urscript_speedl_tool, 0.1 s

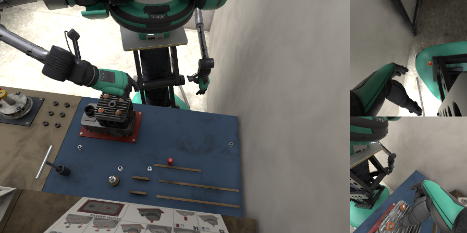R -151 525 387, -3 98 21, 99 0 14, 63, tips 15 -5 125, 15 103 125, 7 43 74, -10 40 66, -21 39 59. L 163 886 707, -39 76 52, -56 -65 51, 96, tips 15 12 123, 21 -106 124, 4 -106 125, -13 -107 122, -28 -104 102. Base. Camera 1522, 5 87 48, 100 -6 0

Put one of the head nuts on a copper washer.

speedl(in_tool([-0.025, 0.080, -0.034, -0.08, 0.02, 0.31]), a=5) # right
rq_move(133) # right
set_thumb([0.001, 0.018, 0.003]) # right
set_index([0.000, -0.034, 0.003]) # right
set_middle([0.000, 0.000, 0.000]) # right
set_ring([0.000, 0.000, 0.000]) # right
set_little([0.000, 0.000, 0.000]) # right
speedl(in_tool([0.000, 0.000, 0.000, 0.00, 0.00, 0.00]), a=5) # left
rq_move(0) # left
set_thumb([0.000, 0.000, 0.000]) # left
set_index([0.000, 0.000, 0.000]) # left
set_middle([0.000, 0.000, 0.000]) # left
set_ring([0.000, 0.000, 0.000]) # left
set_little([0.000, 0.000, 0.000]) # left
set_base([0.000, 0.000, 0.00])
